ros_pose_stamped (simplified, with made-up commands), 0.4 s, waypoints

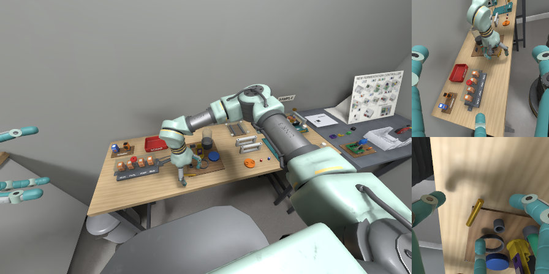R 454 -51 33, -5 -11 -99, 91 -41 -1, 93, tips 0 -60 147, 45 26 147, -45 26 147. L 378 278 323, 33 -85 -42, -91 -41 9, 142, tips 0 82 147, 71 -41 147, -71 -41 147. Base. Camera 103 -23 581, 68 -23 -70, -31 -95 0
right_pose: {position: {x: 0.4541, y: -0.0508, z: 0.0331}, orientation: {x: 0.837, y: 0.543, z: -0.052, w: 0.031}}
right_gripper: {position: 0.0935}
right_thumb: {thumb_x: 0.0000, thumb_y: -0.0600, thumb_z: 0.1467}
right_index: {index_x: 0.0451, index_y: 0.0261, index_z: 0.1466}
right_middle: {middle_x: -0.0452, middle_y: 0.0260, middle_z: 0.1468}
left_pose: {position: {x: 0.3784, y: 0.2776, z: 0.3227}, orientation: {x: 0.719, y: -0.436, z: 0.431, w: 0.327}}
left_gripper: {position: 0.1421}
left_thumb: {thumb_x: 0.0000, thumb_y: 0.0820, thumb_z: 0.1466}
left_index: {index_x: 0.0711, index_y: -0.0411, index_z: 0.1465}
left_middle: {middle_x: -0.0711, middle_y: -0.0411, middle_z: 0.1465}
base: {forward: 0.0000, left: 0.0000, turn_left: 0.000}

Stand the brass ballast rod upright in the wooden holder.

right_pose: {position: {x: 0.4534, y: -0.0494, z: 0.0277}, orientation: {x: 0.825, y: 0.562, z: -0.051, w: 0.034}}
right_gripper: {position: 0.0602}
right_thumb: {thumb_x: 0.0000, thumb_y: -0.0458, thumb_z: 0.1467}
right_index: {index_x: 0.0279, index_y: 0.0162, index_z: 0.1345}
right_middle: {middle_x: -0.0282, middle_y: 0.0162, middle_z: 0.1348}
left_pose: {position: {x: 0.3784, y: 0.2776, z: 0.3228}, orientation: {x: 0.719, y: -0.437, z: 0.431, w: 0.326}}
base: {forward: 0.0000, left: -0.0001, turn_left: 0.000}
